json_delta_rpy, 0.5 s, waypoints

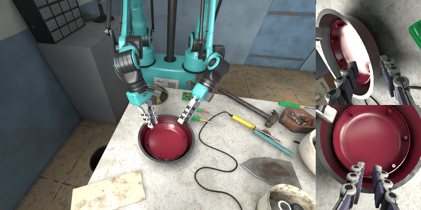R 589 29 96, 15 31 -94, 91 -42 0, 16. L 527 158 70, 57 -39 -72, -60 40 -69, 40. Camera 943 145 579, -67 -17 -72, -22 97 -2

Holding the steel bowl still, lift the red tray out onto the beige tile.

{"right": {"position": {"x": 1.3, "y": 1.9, "z": -31.9}}, "left": {"position": {"x": -0.1, "y": 0.2, "z": -0.3}, "rotation": {"roll": 0.2, "pitch": -0.4, "yaw": 0.0}, "grip": 0.00}}
